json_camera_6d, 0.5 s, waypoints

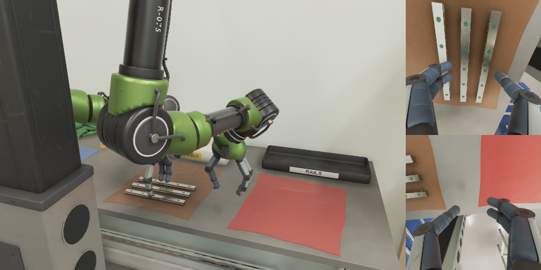R 69 137 913, 1 93 37, 94 12 -32, 49, tips 0 -34 146, 12 33 147, -12 32 147. L -140 153 1045, 0 93 37, -33 35 -88, 77, tips 0 47 145, 12 -46 146, -12 -46 147. Base. Camera 566, 0 -93 -37
{"right": {"position": [0.069, 0.137, 0.913], "rotation": [0.340, -0.348, 0.873, 0.940, 0.117, -0.319], "gripper": 0.049, "thumb": [0.000, -0.034, 0.146], "index": [0.012, 0.033, 0.147], "middle": [-0.012, 0.032, 0.147]}, "left": {"position": [-0.140, 0.153, 1.045], "rotation": [0.944, 0.119, -0.306, -0.329, 0.354, -0.876], "gripper": 0.077, "thumb": [0.000, 0.047, 0.145], "index": [0.012, -0.046, 0.146], "middle": [-0.012, -0.046, 0.147]}, "base": [0.000, 0.000, 0.000]}

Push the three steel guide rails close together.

{"right": {"position": [0.069, 0.137, 0.913], "rotation": [0.340, -0.349, 0.873, 0.940, 0.117, -0.320], "gripper": 0.050, "thumb": [0.000, -0.033, 0.146], "index": [0.012, 0.033, 0.147], "middle": [-0.012, 0.033, 0.147]}, "left": {"position": [-0.137, 0.150, 1.054], "rotation": [0.944, 0.120, -0.306, -0.329, 0.355, -0.875], "gripper": 0.094, "thumb": [0.000, 0.056, 0.145], "index": [0.012, -0.055, 0.146], "middle": [-0.012, -0.055, 0.147]}, "base": [0.000, 0.000, 0.000]}
